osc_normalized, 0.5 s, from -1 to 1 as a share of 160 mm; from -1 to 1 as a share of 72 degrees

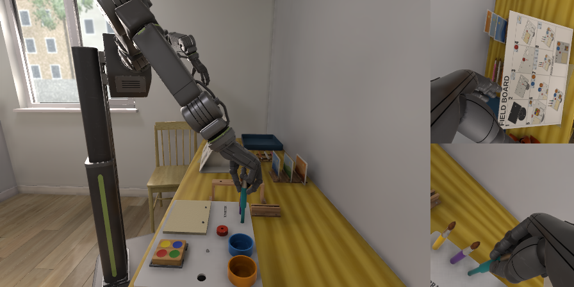R 257 -678 179, -2 -1 -100, 90 -44 -1, 3, tips 12 31 104, 19 43 105, 4 50 105, -8 36 47, -18 35 43. L 402 101 440, 6 47 -88, -56 74 36, 81, tips 13 10 103, 18 -89 104, 3 -90 105, -11 -90 102, -24 -88 86. Base. Camera 20 -1077 406, 37 89 -25, 92 -38 0

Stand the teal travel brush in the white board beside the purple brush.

[-0.002, 0.000, -0.125, 0.000, 0.000, 0.000, 1.00, 0.000, 0.000, 0.000, 0.003, 0.009, 0.000, 0.000, 0.000, 0.000, 0.000, 0.000, 0.000, 0.000, 0.000, 0.000, 0.000, 0.000, 0.000, 0.000, 0.000, 0.000, -1.00, 0.000, 0.000, 0.000, 0.000, 0.000, 0.000, 0.000, 0.000, 0.000, 0.000, 0.000, 0.000, 0.000, 0.000, 0.000, 0.000, 0.000, 0.000]
